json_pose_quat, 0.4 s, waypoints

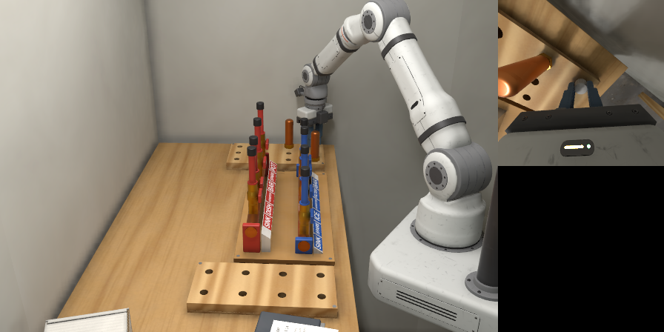R 587 -277 44, 0 0 -100, -30 -95 0, 23. Base. Camera -246 1136 749, 55 -71 -43, -80 -61 -2
{"arm": {"position": [0.587, -0.277, 0.044], "rotation": [0.002, 0.988, -0.153, 0.000], "gripper": 0.023}, "base": [0.000, 0.000, 0.000]}

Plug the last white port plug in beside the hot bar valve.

{"arm": {"position": [0.586, -0.268, 0.110], "rotation": [0.002, 0.988, -0.153, 0.001], "gripper": 0.015}}
